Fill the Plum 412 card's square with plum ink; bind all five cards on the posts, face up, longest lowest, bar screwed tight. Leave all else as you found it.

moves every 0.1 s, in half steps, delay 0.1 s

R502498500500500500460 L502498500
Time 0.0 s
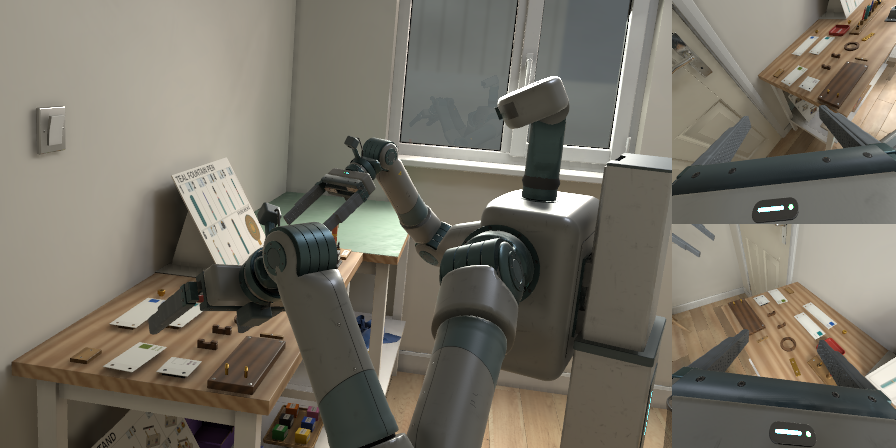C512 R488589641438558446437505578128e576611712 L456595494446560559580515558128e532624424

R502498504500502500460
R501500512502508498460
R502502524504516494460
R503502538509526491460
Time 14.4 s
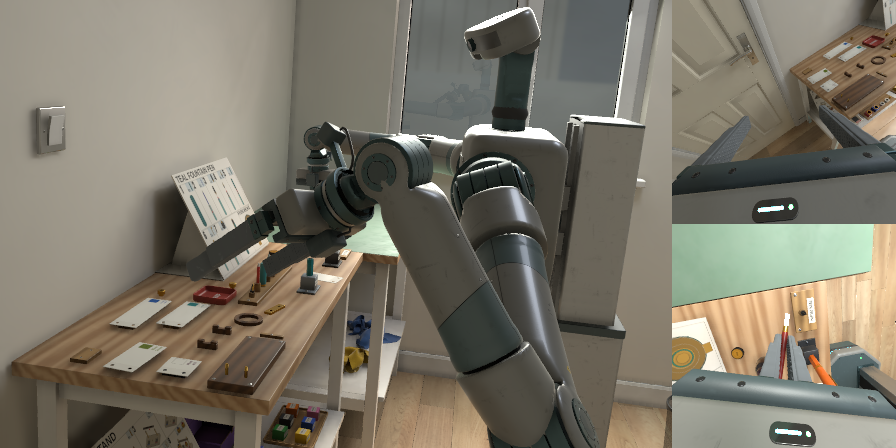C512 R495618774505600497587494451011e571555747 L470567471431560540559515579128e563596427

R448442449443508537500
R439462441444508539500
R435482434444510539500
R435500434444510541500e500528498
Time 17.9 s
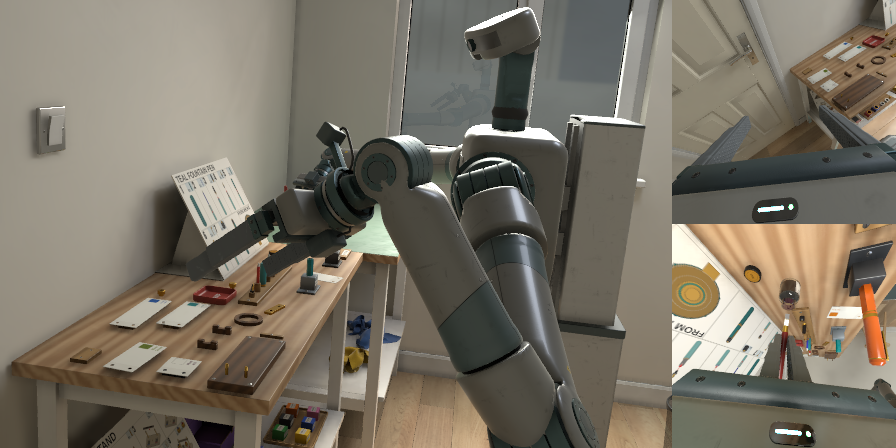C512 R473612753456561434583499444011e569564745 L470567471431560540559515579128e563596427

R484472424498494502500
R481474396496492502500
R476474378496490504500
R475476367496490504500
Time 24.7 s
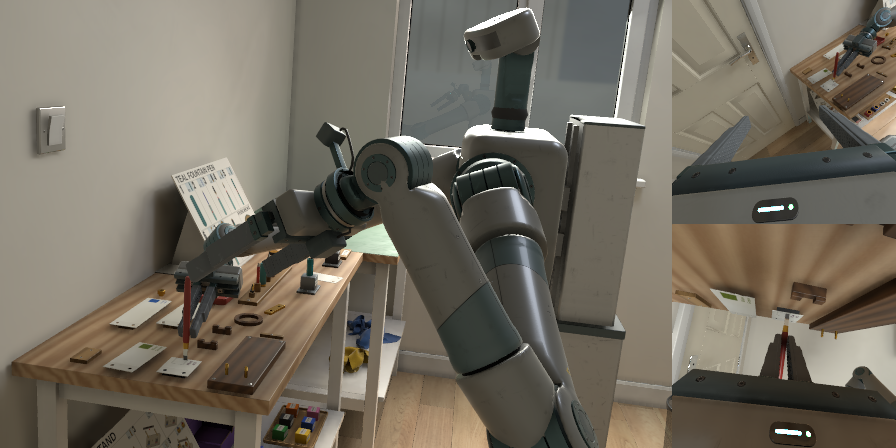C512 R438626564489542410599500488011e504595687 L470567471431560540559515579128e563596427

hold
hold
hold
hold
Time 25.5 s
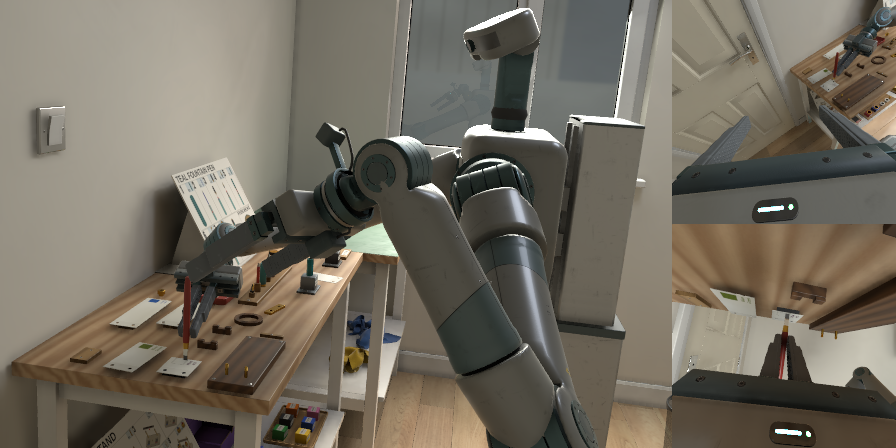C512 R438626564489543410599500488011e503595687 L470567471431560540559515579128e563596427

R501500492
R499500486
R500500482
R500500482
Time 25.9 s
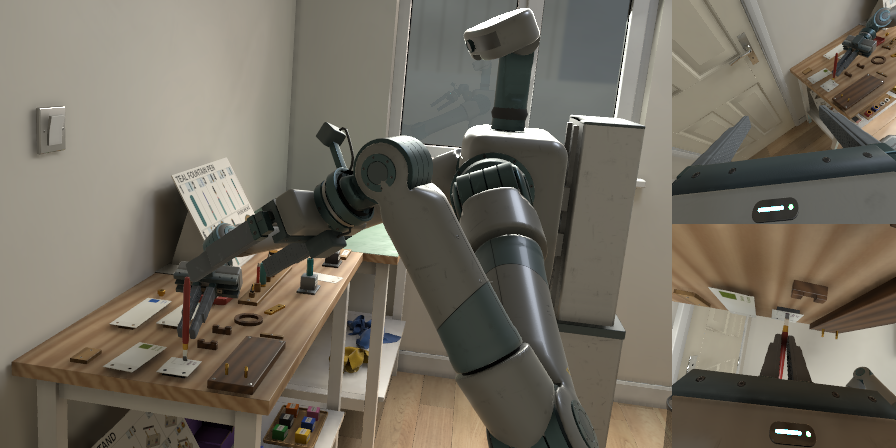C512 R438626563489543410599500488011e503595686 L470567471431560540559515579128e563596427

R498500482
R498500482
R497500484
R495500490
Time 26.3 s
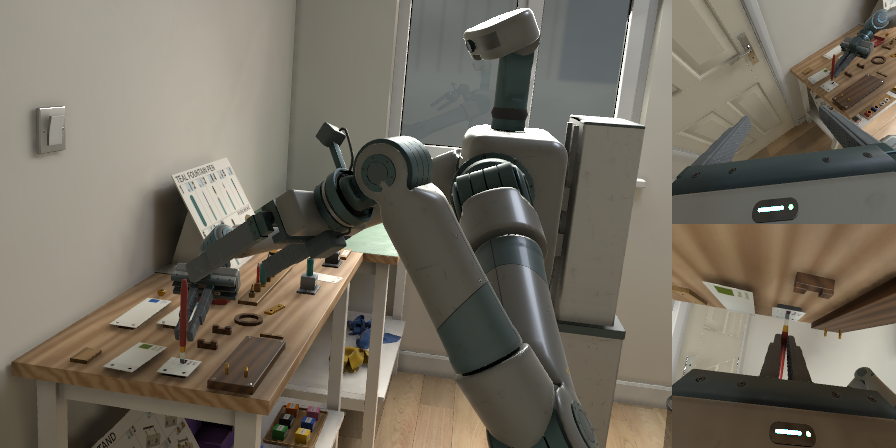C512 R438626559489543410599500488011e502595684 L470567471431560540559515579128e563596427

R492500497
R493500507
R497500514
R502500520
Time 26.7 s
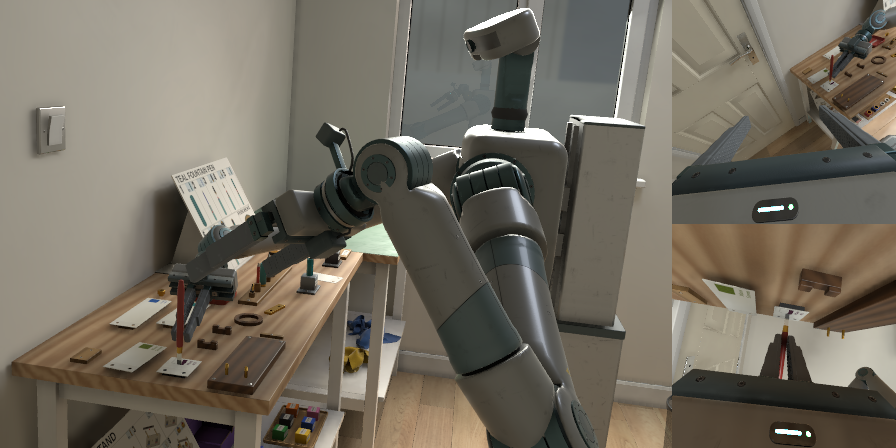C512 R436626559490542410599500489011e501595682 L470567471431560540559515579128e563596427

R504500520
R506500523
R506500521
R506500521
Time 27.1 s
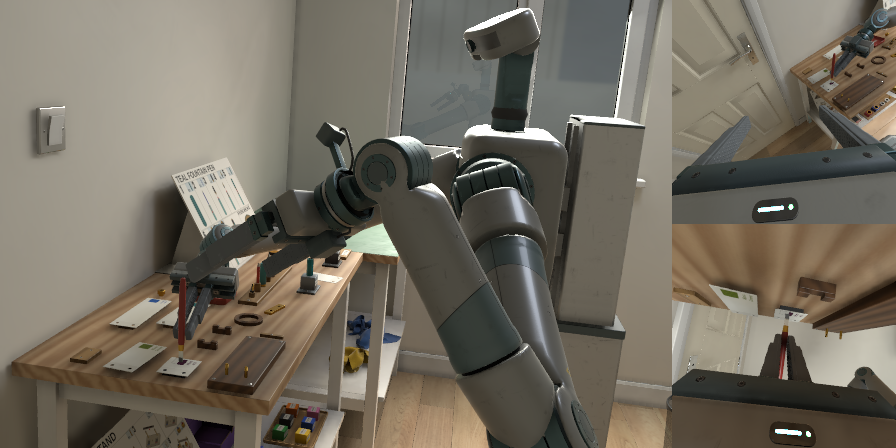C512 R437626562489542410599500488011e502595684 L470567471431560540559515579128e563596427

R504500520
R499500516
R493500509
R492500499
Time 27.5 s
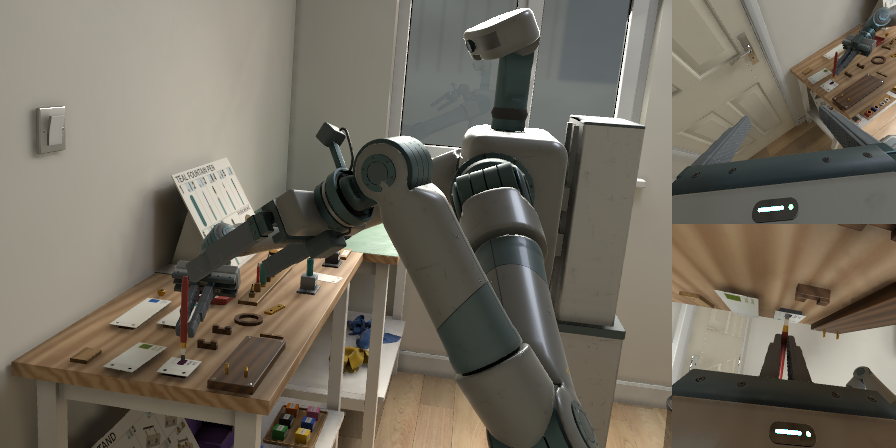C512 R437626565489542410599500488011e503595687 L470567471431560540559515579128e563596427

R493500491
R495500486
R497500484
R498500482
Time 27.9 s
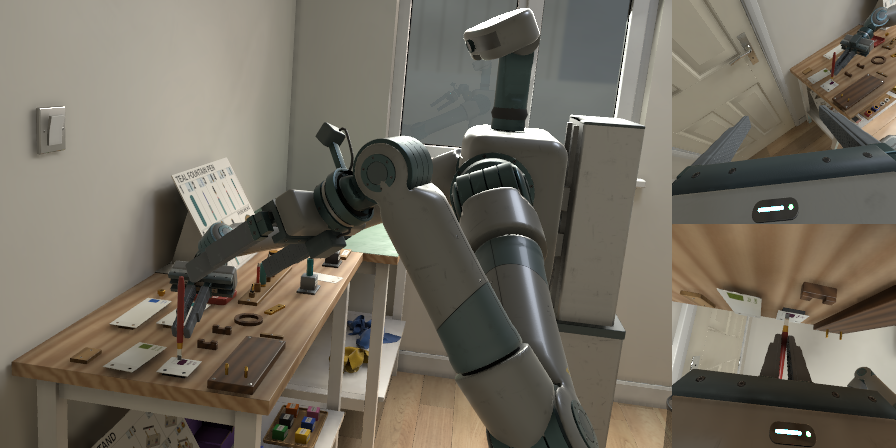C512 R436626564490543410599500489011e502595685 L470567471431560540559515579128e563596427

R498500482
R498498480
R498498482
R495498490
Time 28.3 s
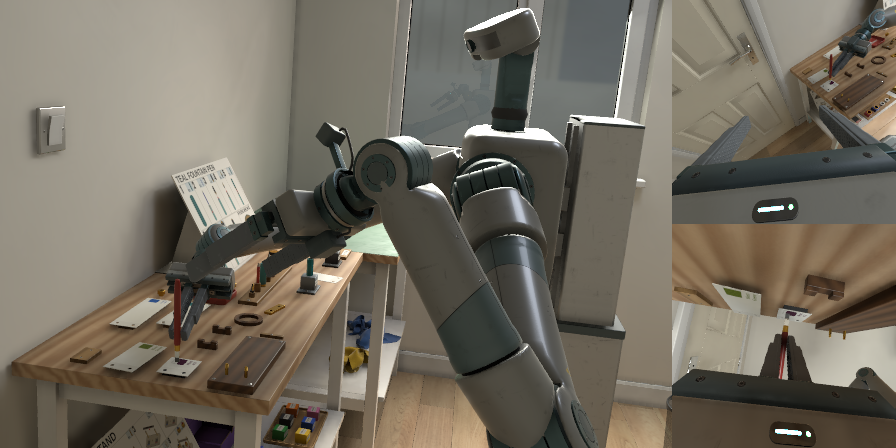C512 R435626560490543410599500488011e501595683 L470567471431560540559515579128e563596427

R492498497
R493498507
R499498514
R502498518
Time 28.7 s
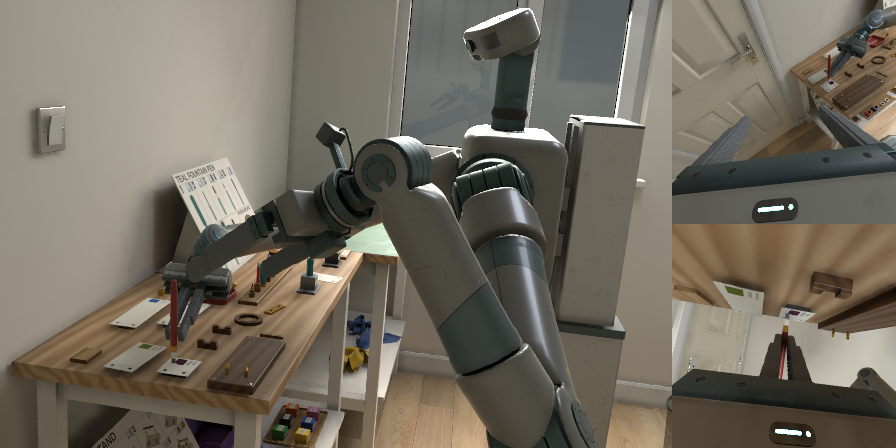C512 R433626559489543410599500488011e500594681 L470567471431560540559515579128e563596427

R506498521
R506498521
R506498521
R506498519
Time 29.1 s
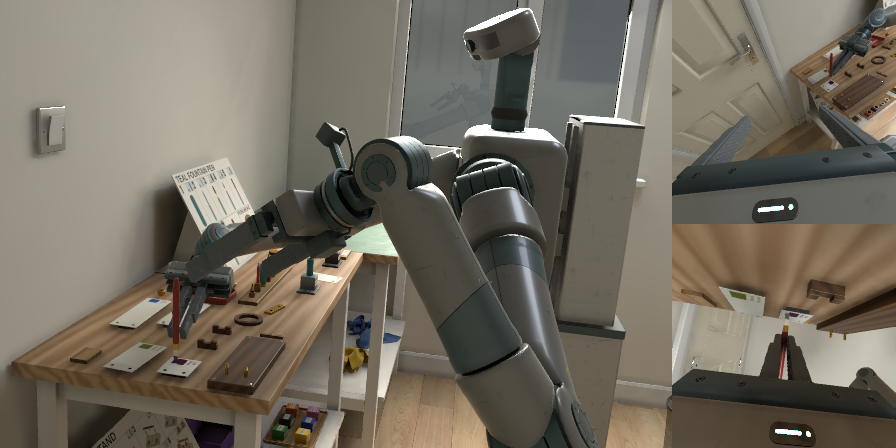C512 R434626563489543410599500488011e501595683 L470567471431560540559515579128e563596427

R506498519
hold
R503494508
R502488502
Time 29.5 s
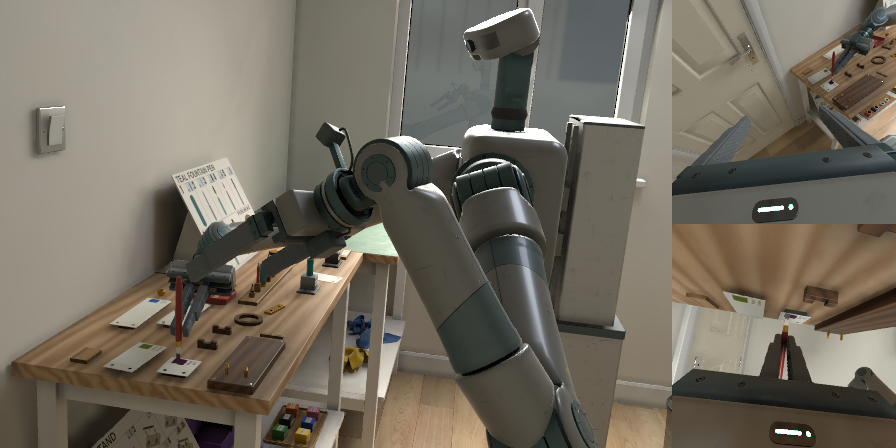C512 R435626565489543410599500488011e502594686 L470567471431560540559515579128e563596427

R502482502
R502476500
R502476502
R502482500
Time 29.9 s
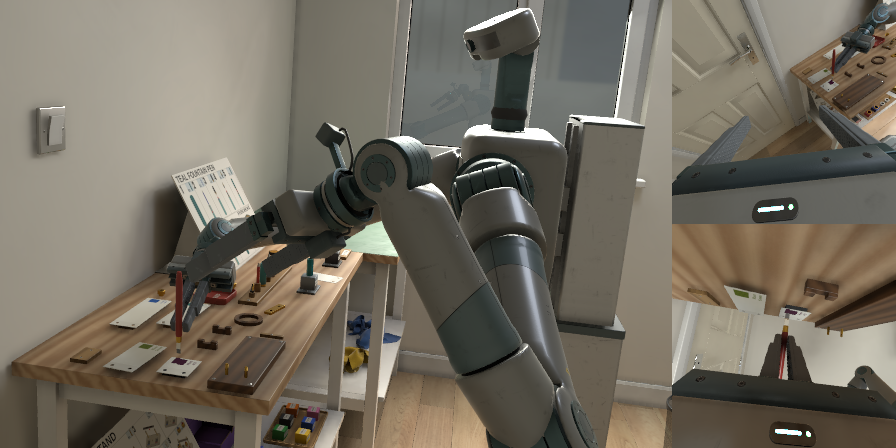C512 R434624565489543410599500488011e502593686 L470567471431560540559515579128e563596427

hold
hold
hold
R501500494
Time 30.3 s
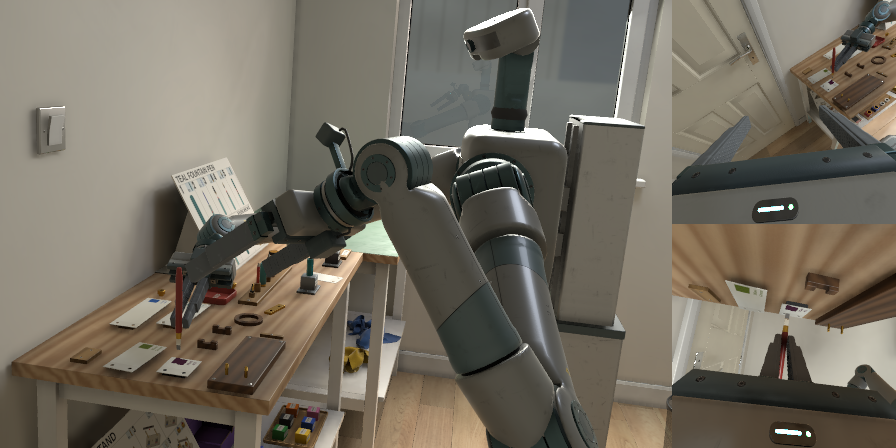C512 R434622565489543410599500488011e502592687 L470567471431560540559515579128e563596427

R499506486
R500512478
R498516476
R498516478
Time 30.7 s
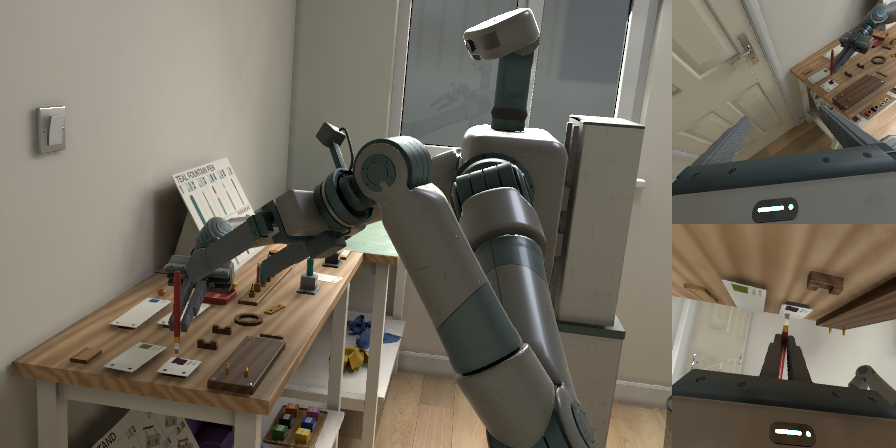C512 R434624563489543410599500488011e501592685 L470567471431560540559515579128e563596427

R499512484
R499508490500502500500
R500504496
hold
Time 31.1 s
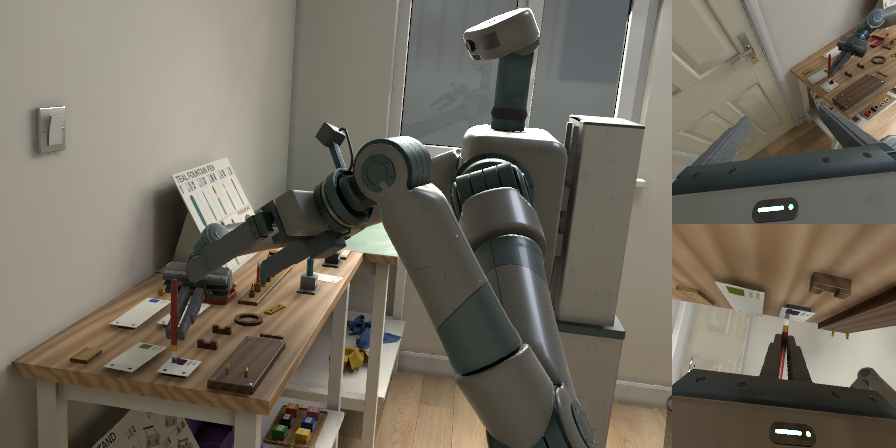C512 R434626559489543410599500488011e500594682 L470567471431560540559515579128e563596427

R502500498
hold
R504498498
R508498499
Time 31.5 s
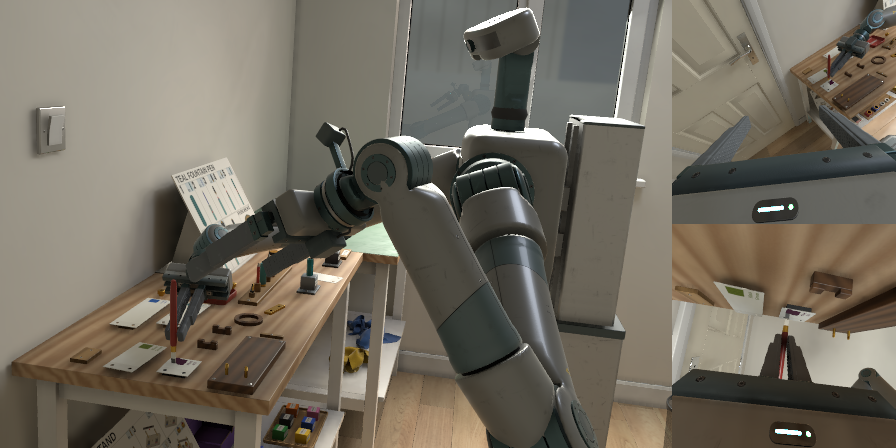C512 R433626559489543410599500488011e500594681 L470567471431560540559515579128e563596427

R510498499
R510498499
R508498503
R507498509
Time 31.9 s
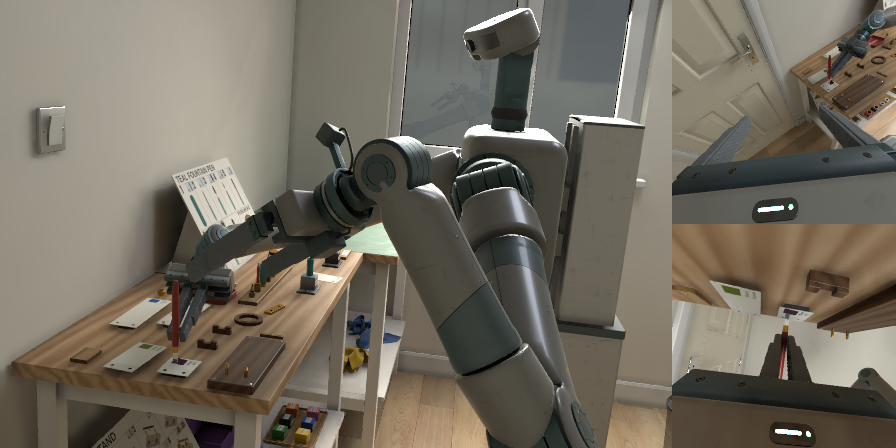C512 R434626559489543410599500488011e500594682 L470567471431560540559515579128e563596427

R507498515
R508498519
R508498521
R508498521
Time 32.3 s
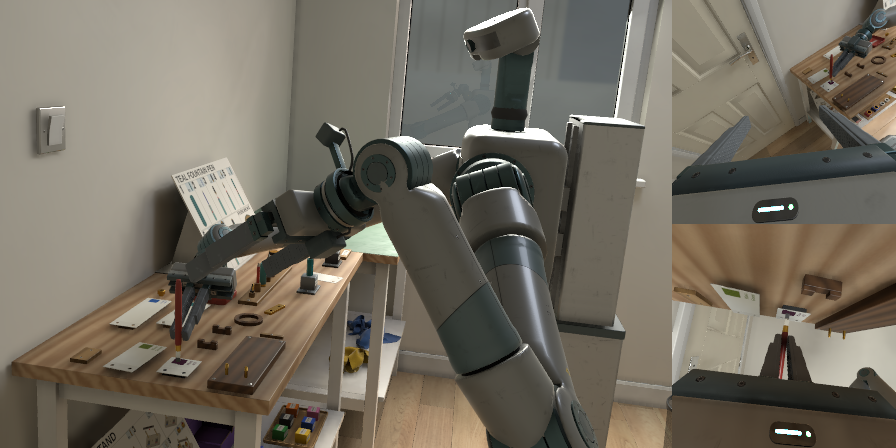C512 R436626561489543410599500488011e501594683 L470567471431560540559515579128e563596427

R506498519
R507498515
R505498510
R507498507
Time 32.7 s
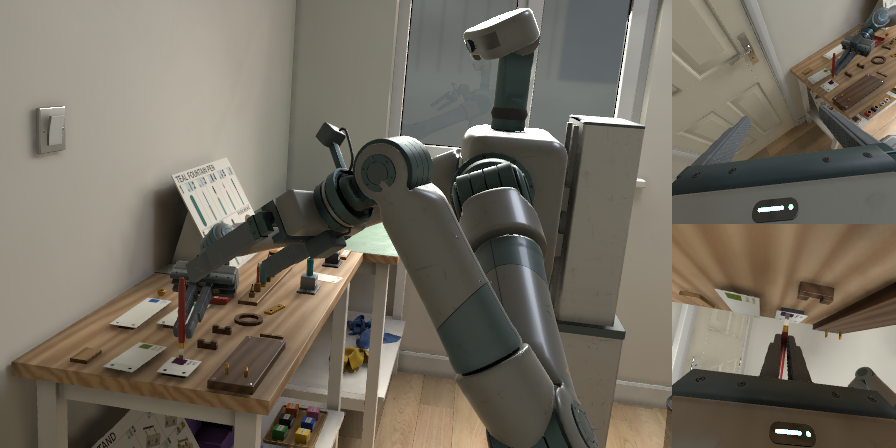C512 R436626564489543410599500488011e502594686 L470567471431560540559515579128e563596427

R510498503
R512498499
R512498499
R510498499
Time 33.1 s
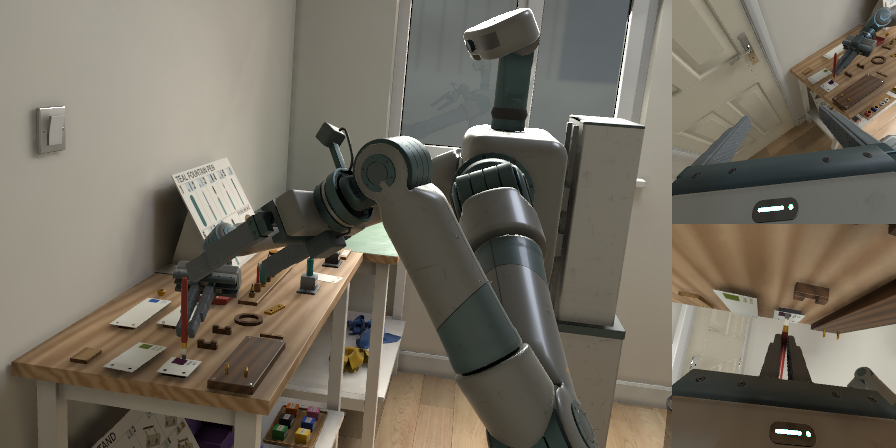C512 R437626564489543410599500488011e503594687 L470567471431560540559515579128e563596427

R506498499
hold
R502494498
R500488498
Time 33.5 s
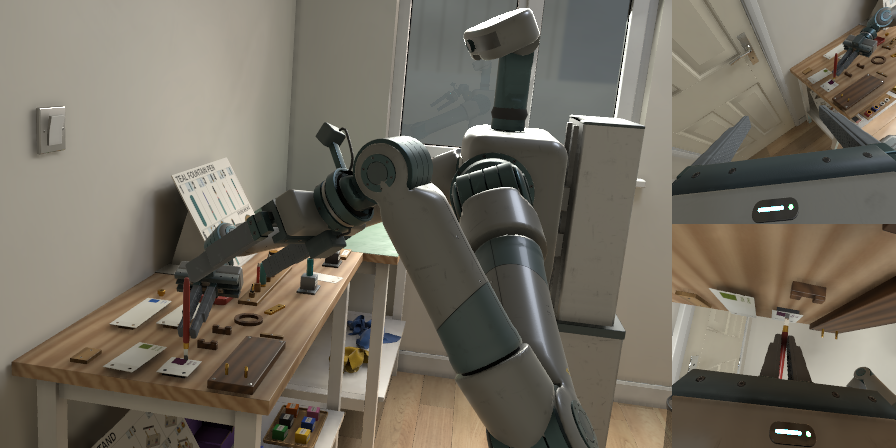C512 R438626564489543410599500488011e503594687 L470567471431560540559515579128e563596427

R500482498
R502476500
R504474500
R502480502
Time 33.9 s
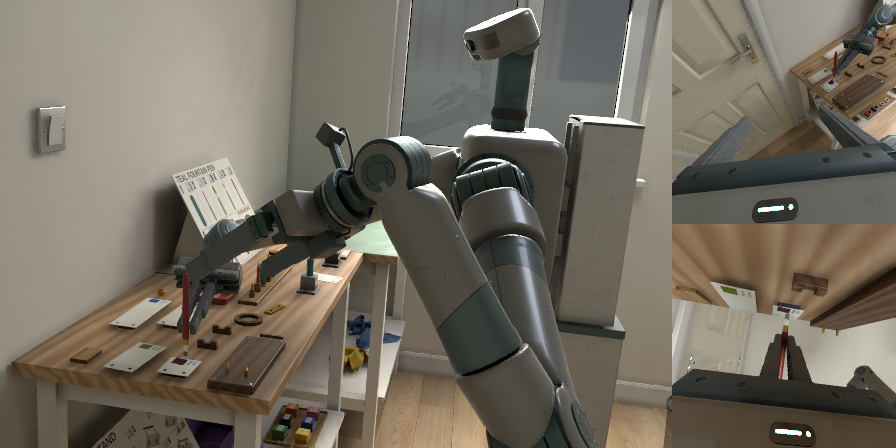C512 R438624563489543410599500488011e502592687 L470567471431560540559515579128e563596427

hold
hold
hold
hold
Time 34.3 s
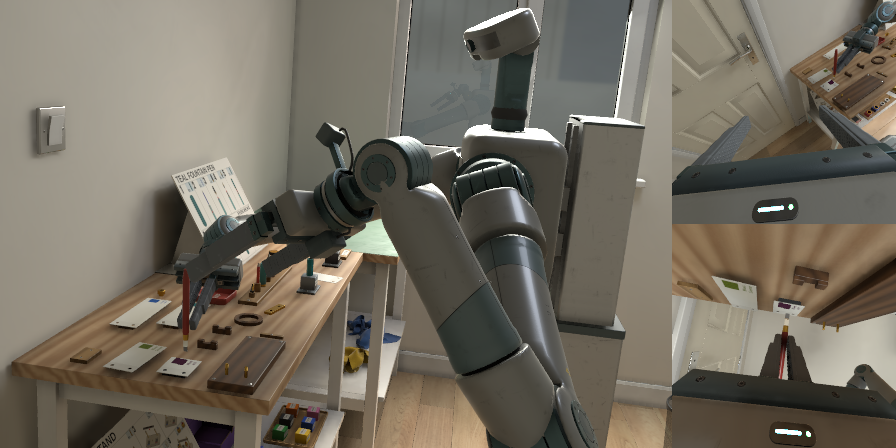C512 R438622563489543410599500488011e502591688 L470567471431560540559515579128e563596427

R504494500
R504488500
R504478502
R503470508
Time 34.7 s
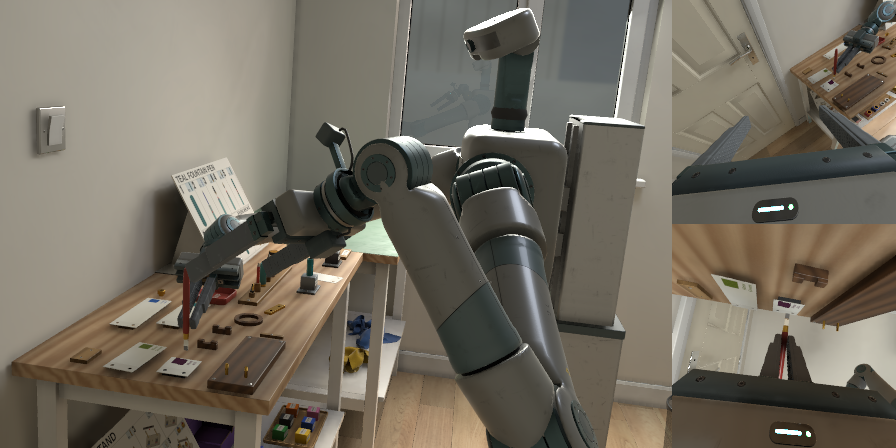C512 R438622563489543410599500488011e502591688 L470567471431560540559515579128e563596427

R510460525
R518456544
R528454573
R536460597504500500500e544478578
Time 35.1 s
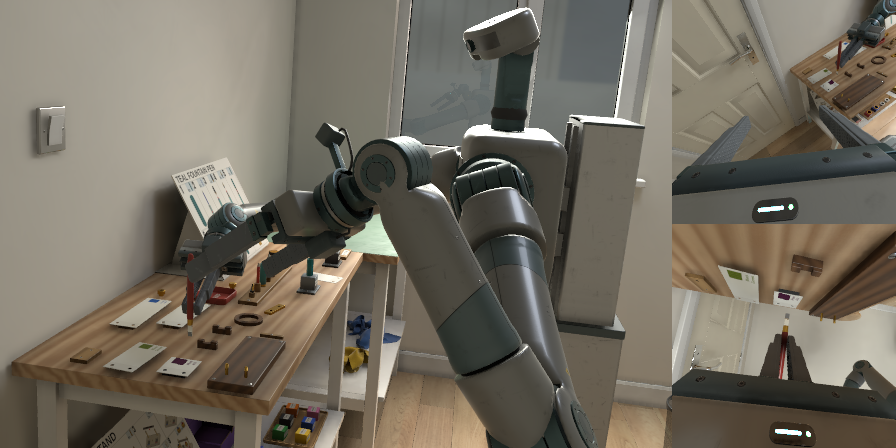C512 R439616566489543410599500487011e502587692 L470567471431560540559515579128e563596427

R542470618510500497500
R545480626518502496500
R545486630525502494500
R543490632529504494500
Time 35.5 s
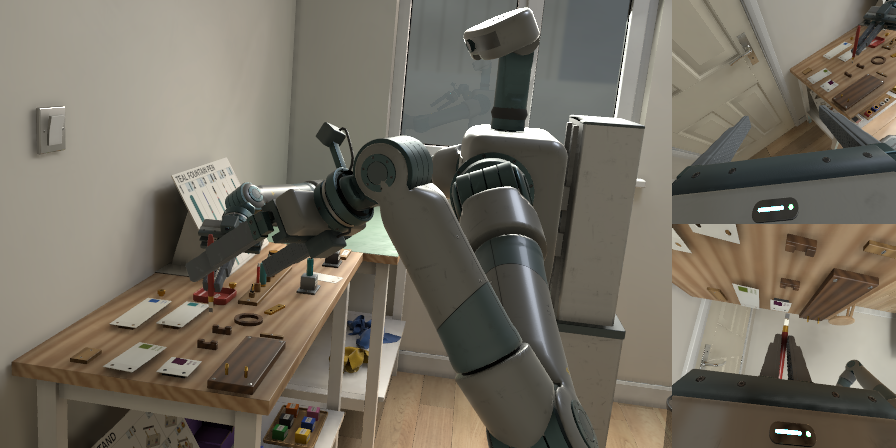C512 R447610588488549414599500486011e511581707 L470567471431560540559515579128e563596427

R543494634529504492500
R543496636531504493500
R540498638531504491500
R538500638531504491500
